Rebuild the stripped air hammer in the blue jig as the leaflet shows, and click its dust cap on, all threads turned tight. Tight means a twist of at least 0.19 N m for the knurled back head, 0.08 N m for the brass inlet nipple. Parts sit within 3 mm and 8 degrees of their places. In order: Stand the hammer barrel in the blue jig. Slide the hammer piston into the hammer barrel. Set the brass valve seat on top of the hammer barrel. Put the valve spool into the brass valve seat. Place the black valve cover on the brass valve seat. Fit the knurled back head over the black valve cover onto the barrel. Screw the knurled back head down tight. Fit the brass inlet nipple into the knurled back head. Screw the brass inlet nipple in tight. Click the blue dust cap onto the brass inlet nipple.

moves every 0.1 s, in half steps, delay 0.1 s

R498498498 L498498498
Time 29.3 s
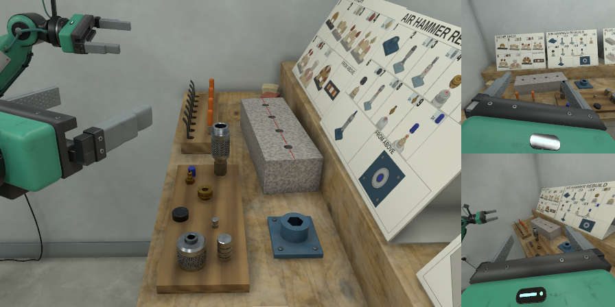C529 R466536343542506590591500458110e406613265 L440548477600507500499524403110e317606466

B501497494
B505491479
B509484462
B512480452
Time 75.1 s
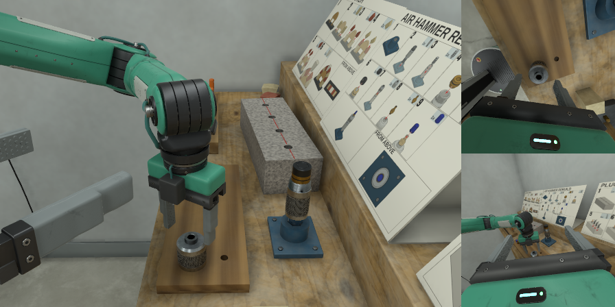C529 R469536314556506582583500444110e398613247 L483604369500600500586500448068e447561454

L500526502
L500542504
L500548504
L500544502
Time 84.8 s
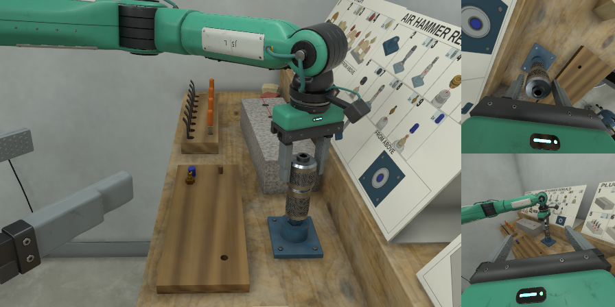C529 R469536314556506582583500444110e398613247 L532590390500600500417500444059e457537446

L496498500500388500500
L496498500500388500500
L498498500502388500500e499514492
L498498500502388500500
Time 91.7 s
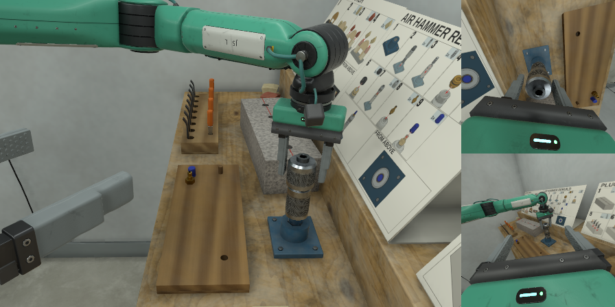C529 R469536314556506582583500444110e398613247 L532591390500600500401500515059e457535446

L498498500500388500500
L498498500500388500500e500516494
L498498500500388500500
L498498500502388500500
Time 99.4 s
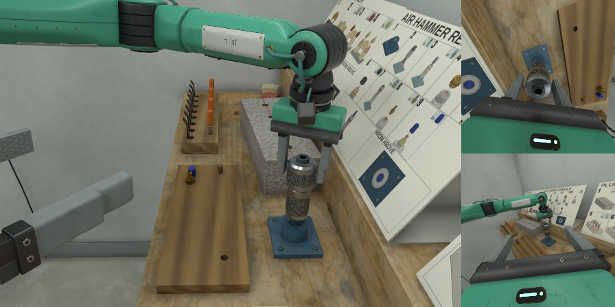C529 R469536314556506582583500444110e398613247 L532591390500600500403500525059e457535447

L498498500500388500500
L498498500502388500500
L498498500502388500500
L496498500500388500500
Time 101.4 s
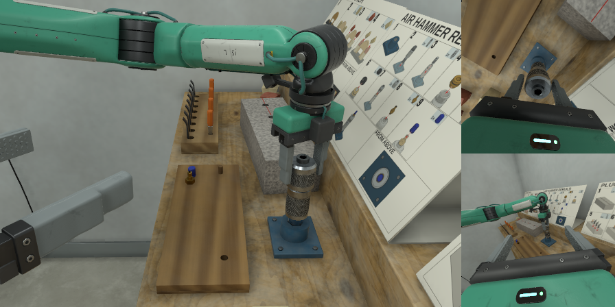C529 R469536314556506582583501444110e398613247 L532591390500600500584500555057e457545444

L498498500500494500460
L498498500500500500490
L498498500500516500490
L498498500500542500490
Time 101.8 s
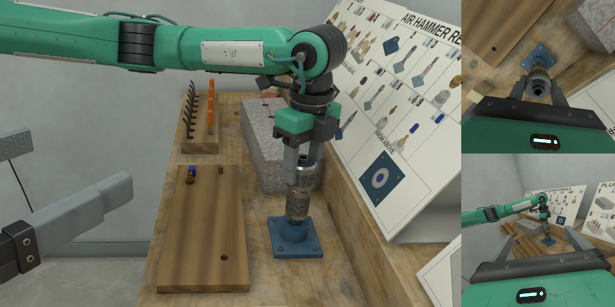C529 R469536314556506582583500444110e398613247 L532591390500600500581500559049e457545444

L498498500500570500500
L498498500500594500500
L498498500500608500500
L498498500500612500500
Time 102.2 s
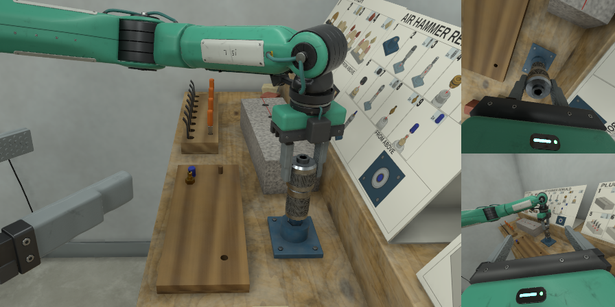C529 R469536314556506582583500444110e398613247 L532591390500600500600500507049e457543445

L498498500498612500500
L498498500498612500500
L498498500500612500500
L498498500500612498500
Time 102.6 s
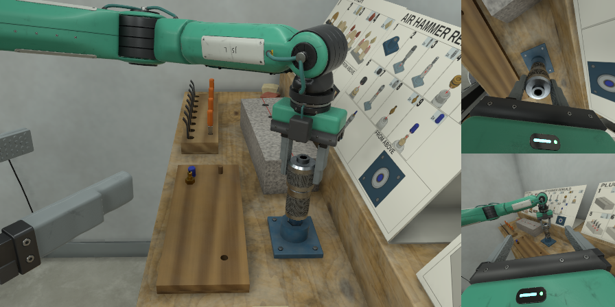C529 R469536314556506582583500444110e398613247 L532591390499600500573501431049e457541445

L498498500498612500500
L498498500498612500500
L498498500500612500500
L498498500498612498500
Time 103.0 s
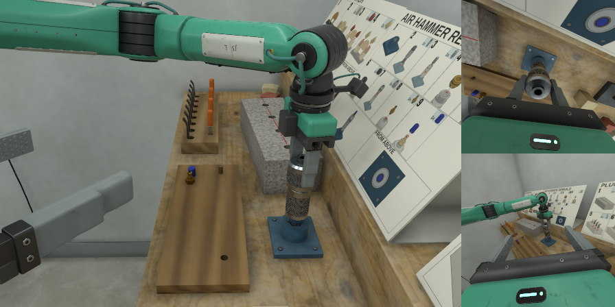C529 R469536314556506582583500444110e398613247 L532591390499600500499500400049e457539446

L500498500498612500500
L500498498498614500500
L498498498498614500500
L498498498498612500500
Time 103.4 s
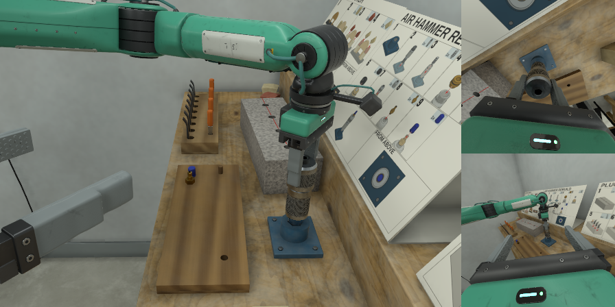C529 R469536314556506582583500444110e398613247 L532591390499600500425500434049e457537446

L498498500498612500500
L498498500498612500500
L498498500500612500500
L498498500500612500500
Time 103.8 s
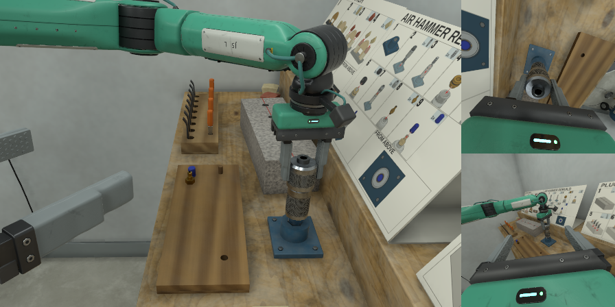C529 R469536314556506582583500444110e398613247 L532591390500600500400500510049e457536446

L498498500500612500500
L498498500500612500500
L498498500500612500500
L498498500500612500500
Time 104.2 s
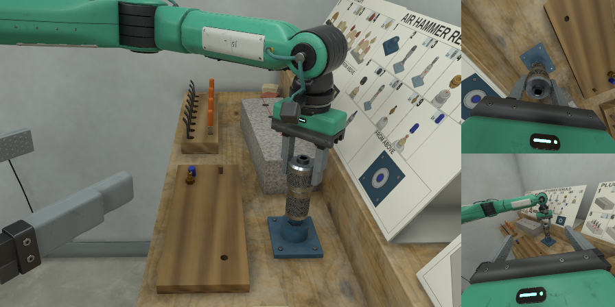C529 R469536314556506582583500444110e398613247 L532591390500600500440500580049e457535447

L498498500500612500500
L498498500500614500500
L498498500500602500500
L498498500500582498500
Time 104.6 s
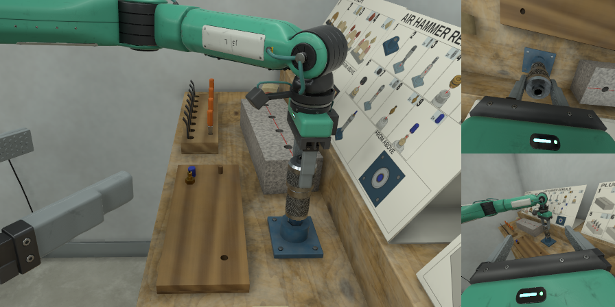C529 R469536314556506582583500444110e398613247 L532591390499600500508500600049e457534447

L498498500500554498500
L498496500500524500500
hold
hold
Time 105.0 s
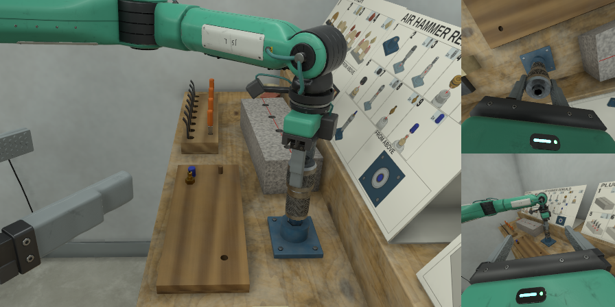C529 R469536314556506582583500444110e398613247 L532591390500600500548500588049e457533447

hold
L498496500500500500510
hold
hold
hold
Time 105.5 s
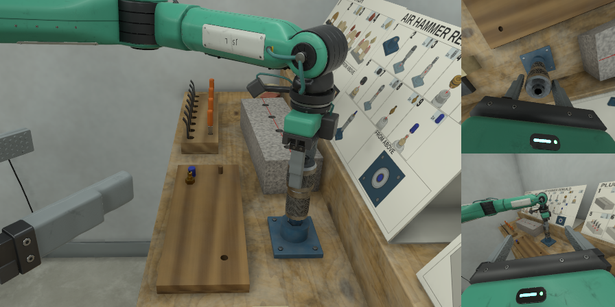C529 R469536314556506582583500444110e398613247 L532591390499600500548500588059e458533447

L498500500500486500500
L498500500500460500500
L496498500500434500500
L496498500500412500500
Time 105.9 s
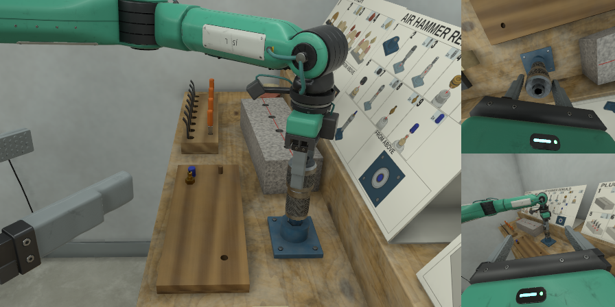C529 R469536314556506582583500444110e398613247 L532591390499600500530500595059e458534447

L498498502500400500500
L498498502500394500500
L498498500502394500500
L498498500502394500500
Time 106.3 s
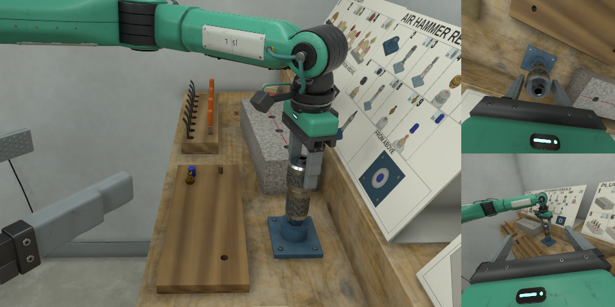C529 R469536314556506582583500444110e398613247 L532591390499600500458500591059e458534447

L498498498500394500500
L496500500500394498500
L496500500500394498500
L498498500500394500500
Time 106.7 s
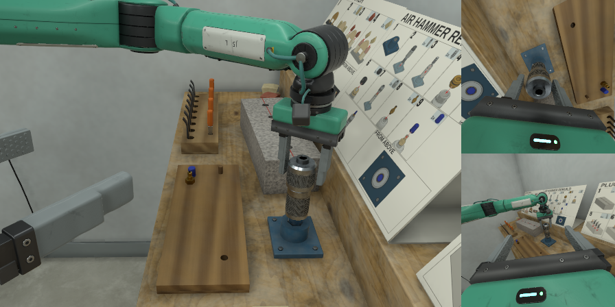C529 R469536314556506582583501444110e398613247 L532591390500600500406500535059e457535447

L498498500500404500500
L498498500500422500500
L496498500500448500460
L498496500500476500460
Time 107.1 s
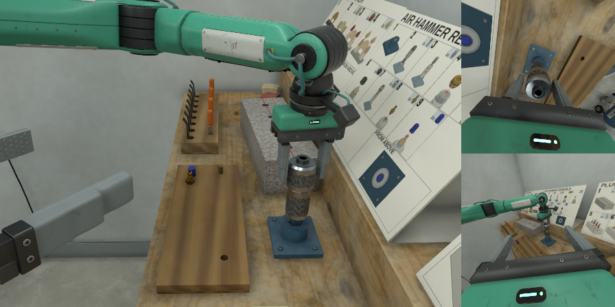C529 R469536314556506582583501444110e398613247 L532591390499600500404499472058e457536446

L498498500500494500460
L498498500500500500490
L498498500500514500490
L498498502500536500490
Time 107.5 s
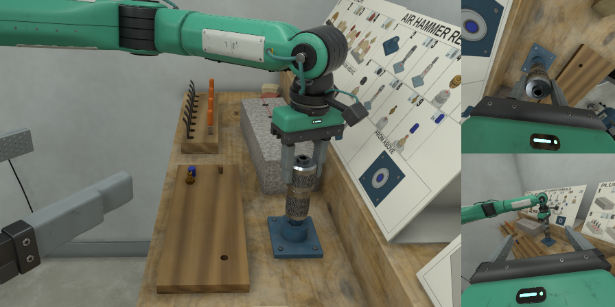C529 R469536314556506582583500444110e398613247 L532591390499600500406499467048e457536446

L498498500500560500500
L498498500500580498500
L498498500500592500500
L498498502500594500500
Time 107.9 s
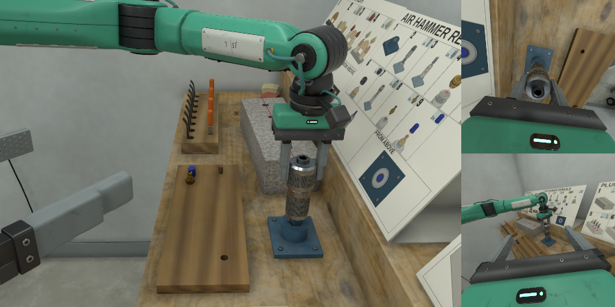C529 R469536314556506582583500444110e398613247 L532591390500600500401500515048e457535446

L498498500500594500500
L498498500500596500500
L500498500500596500500
L500498500498596500500
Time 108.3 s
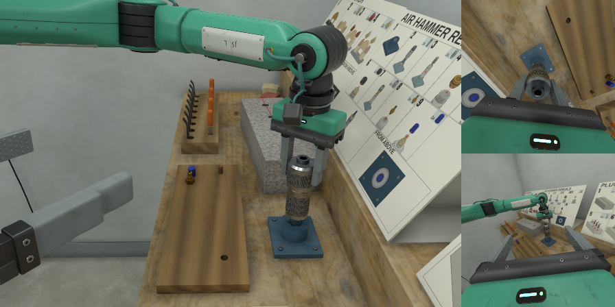C529 R469536314556506582583500444110e398613247 L532591390499600500434499575048e458534446

L500498500498590500500
L498498500500580498500
L498498500500570498500
L500498500498560500500
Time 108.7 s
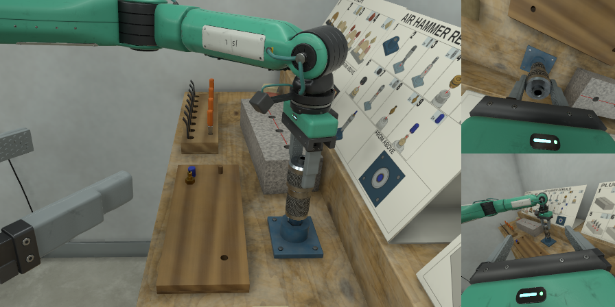C529 R469536314556506582583500444110e398613247 L531591390500600500491500600048e457534447

L500498500500550500500
L500498500500542500500
L498498500500530498500
L498498500500518498500
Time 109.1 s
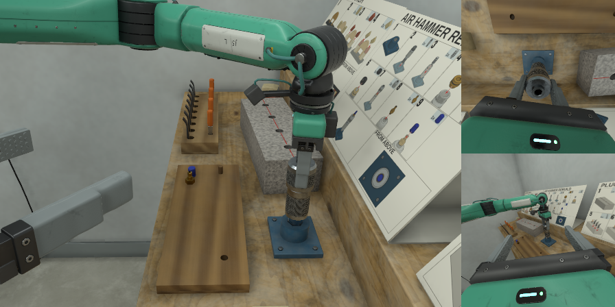C529 R469536314556506582583500444110e398613247 L532591390499600500522500598048e457533447

hold
hold
L496498500500506500514
hold
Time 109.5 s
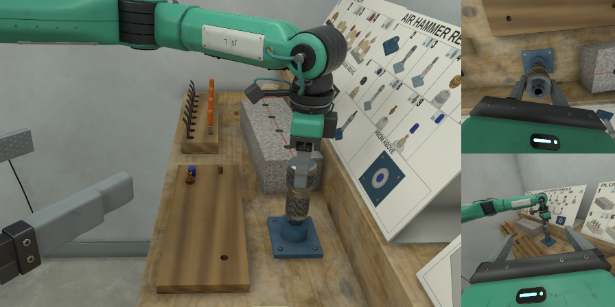C529 R469536314556506582583501444110e398613247 L532591390500600500525500597049e457533447

hold
L498496500
hold
L498484500
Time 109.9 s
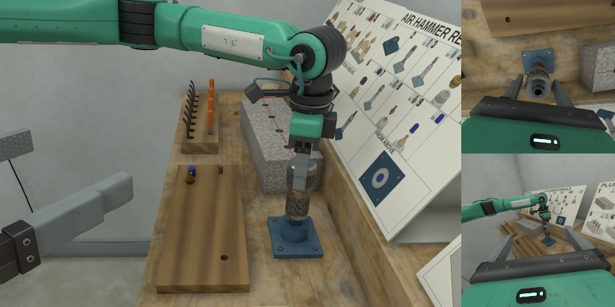C529 R469536314556506582583500444110e398613247 L532591390500600500528500596063e457533447

L498470500
L496448500500498500497
L494436502500494500497
L487442509500476500500
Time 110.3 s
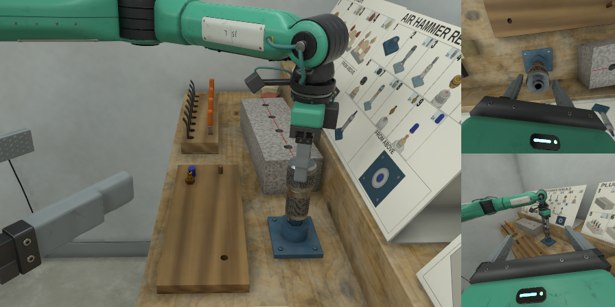C529 R469536314556506582583500444110e398613247 L532584390500600500527500596060e457529448

L477458516500456500500
L466476525500434500500
L458490531500416500500
L455498536500406502500
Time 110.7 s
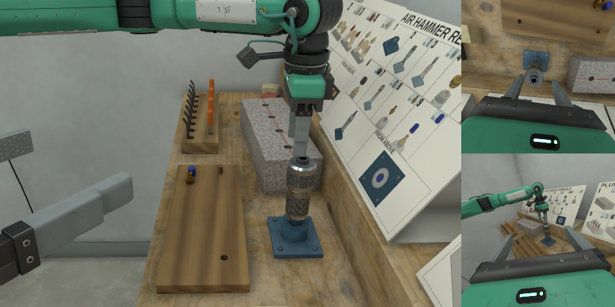C529 R469536314556506582583501444110e398613247 L527576394500600500489500599060e454527455

L453498536498402502500
L452500534500402500500
L453502536500402500500
L453506536500402500500
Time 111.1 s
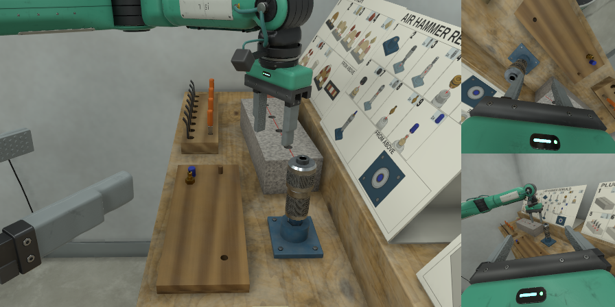C529 R469536314556506582583500444110e398613247 L517576401500600500427500568060e447529466

L453512536500402500495
L454518534500402502500
L454524534500402502500
L452530534500402500500
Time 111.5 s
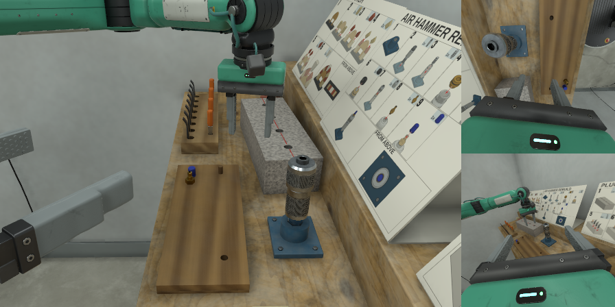C529 R469536315556506582583500444110e398613247 L507579409500600500400500503055e440532475

L453532536500402500497
L453534536500402500500
L454536534500402500496
L454538534500402500500
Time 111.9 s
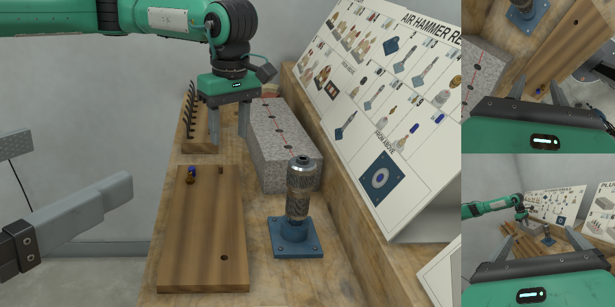C529 R469536315556506582583500444110e398613247 L498587416500600500423500436048e430536483

L455538536500402500496
L453536536500402500500e456510531
L452536534500402500494e456508529
L454538534500402500500e458512525
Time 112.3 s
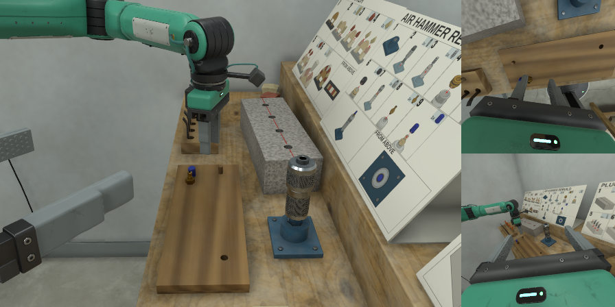C529 R469536315556506582583500444110e398613247 L488595424500600500485500401038e420538490

L456538531500404500500e461512521
L464538527500408500500e467512517
L473536520500414500500e475510512
L483536511500422500500
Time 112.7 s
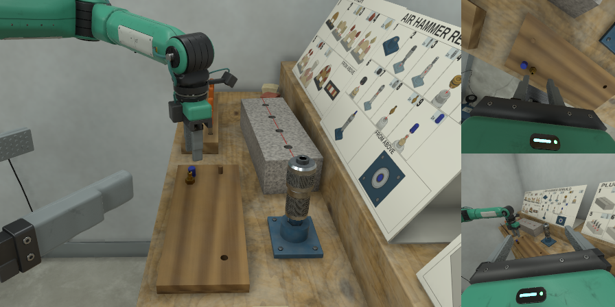C529 R469536315556506582583500444110e398613247 L480604430500600500552500414038e412541495

L488534507500430500500
L494528502500446500500
L496518500500464500500
L498506498502482500500
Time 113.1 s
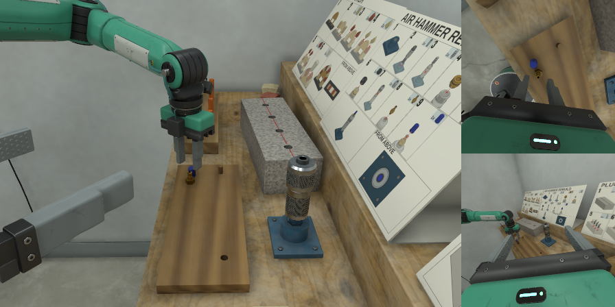C529 R469536315556506582583500444110e398613247 L478610432500600499584500446038e410543495

L498500498
hold
hold
hold
hold
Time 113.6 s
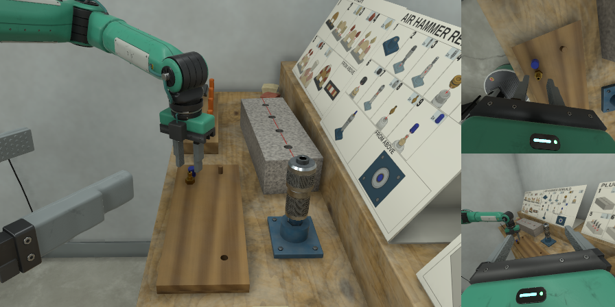C529 R469536315556506582583500444110e398613247 L478611432500600500587500451038e411543495

L498500498
hold
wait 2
L498506498
L498516498
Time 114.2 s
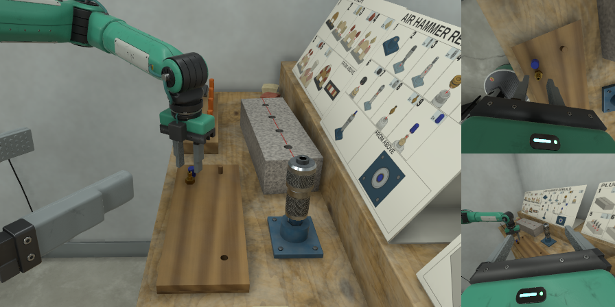C529 R469536315556506582583500444110e398613247 L478612432500600500587500450038e411544495

L498528498
L500534500
L500532500
L498522498
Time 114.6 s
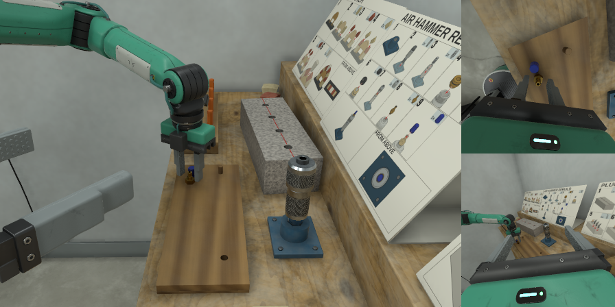C529 R469536315556506582583500444110e398613247 L478619432500600500587500450038e411546494

L498510498
hold
hold
hold
L498498498498500500462
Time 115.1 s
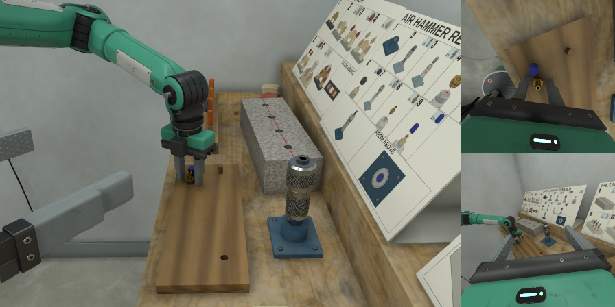C529 R469536315556506582583500444110e398613247 L478620431500600500587500450038e411547494

hold
L498498500500500500500
hold
L498498498
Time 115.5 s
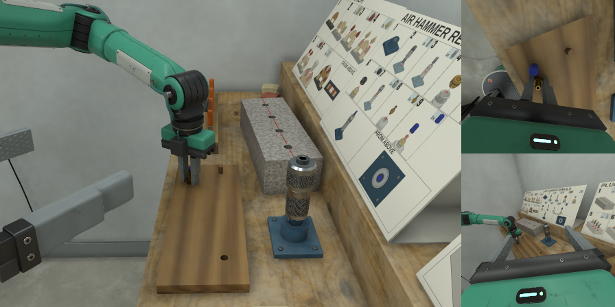C529 R469536315556506582583500444110e398613247 L478620431500600500587500450018e411547494

hold
L498490498
L498478498
L502458496500498500500
L507438491500494500500
L521426480500488500500
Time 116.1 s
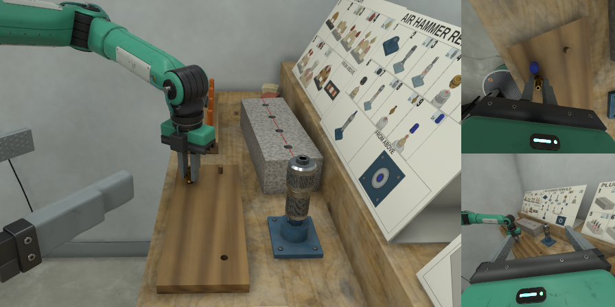C529 R469536315556506582583500444110e398613247 L478616431500600500587500451018e411546494

L538424467500478500500e546484476
L555428454500470500500e564482465
L562434447500464500500e571490455
L564436445500462500500e572492448
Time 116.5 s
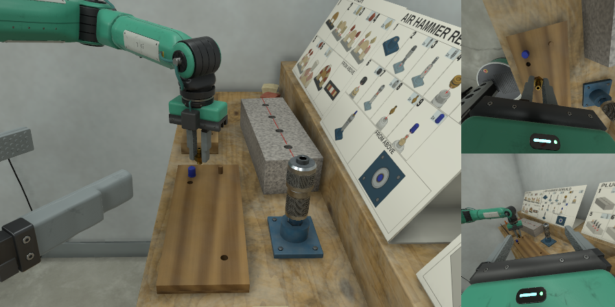C529 R469536315556506582583500444110e398613247 L488599424500600499595500467018e423542488

L566438445500460500500
L566438445500460500500
L566438445500462500500
L566438445502462500500
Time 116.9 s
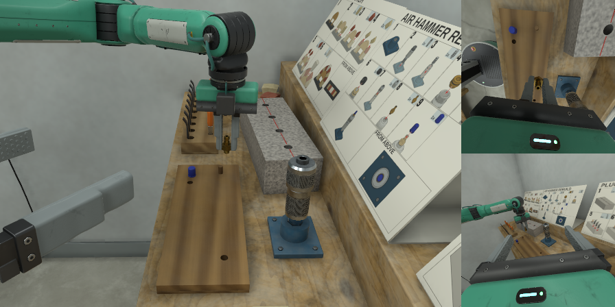C529 R469536315556506582583500444110e398613247 L503587413499600499600501496018e438539476

L566440445502462498500
L566450445500462498500
L566464445500462498500
L564480445500464500500
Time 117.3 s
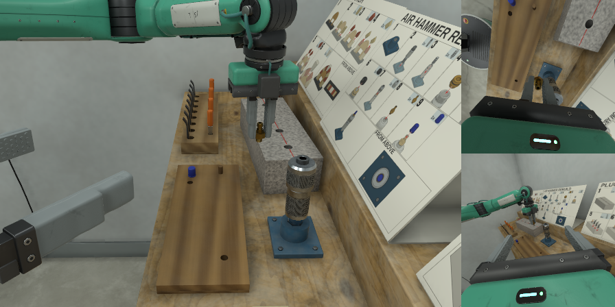C529 R469536314556506582583500444110e398613247 L518576401499600500597501525018e450534460

L560494449500466500500
L551504460500472498500
L536506471502482498500
L519504485500490498500
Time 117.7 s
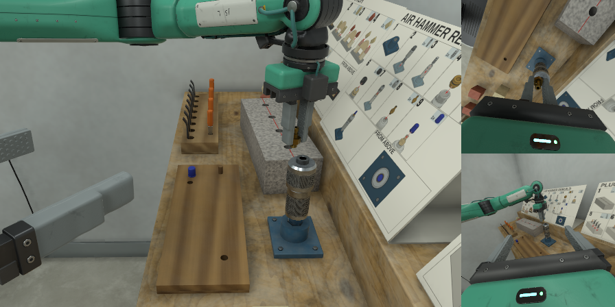C529 R470536314556506582583501444110e398613247 L530575391499600500589501546018e458533447

hold
hold
hold
hold
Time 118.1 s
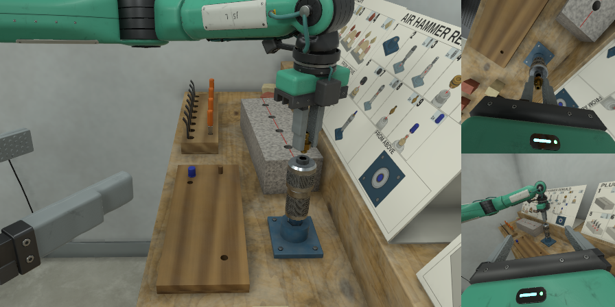C529 R469536314556506582583500444110e398613247 L532576390499600499587501548018e458533446

hold
L498508500
L498516500502498500500
L498520502
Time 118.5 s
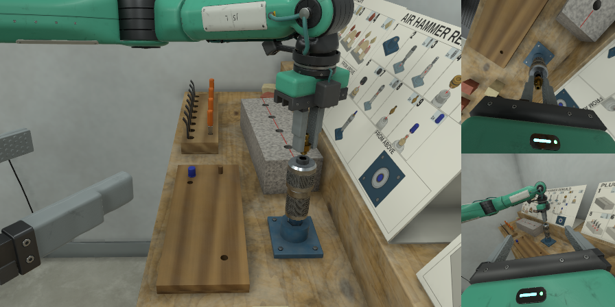C529 R469536314556506582583500444110e398613247 L532578390499600500587501549018e458534446

L498516500500500500500
L496510500
hold
hold
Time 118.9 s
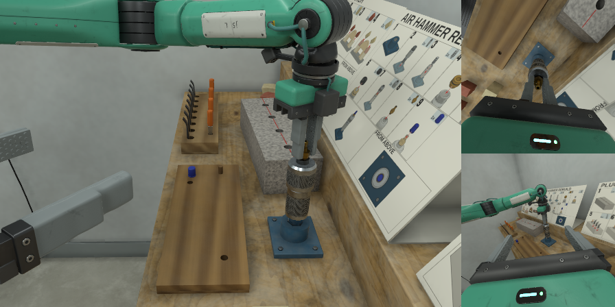C529 R469536314556506582583500444110e398613247 L532580390500600500587500549018e458535446

hold
L498500500500530500506
L498500500500562500500
L498500500500590500500
L498500500500606500500
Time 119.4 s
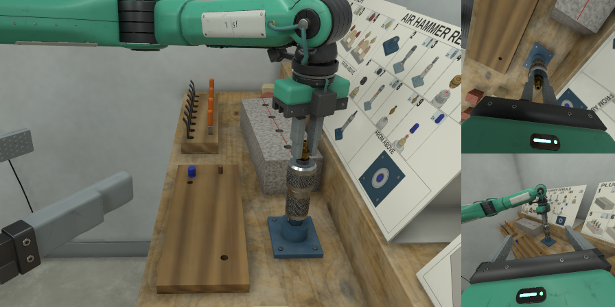C529 R469536314556506582583500444110e398613247 L532580390499600500598500521018e458534446

L498500500498616500500
L498500500498618500500
L498500498498618500500
L498500498500618498500
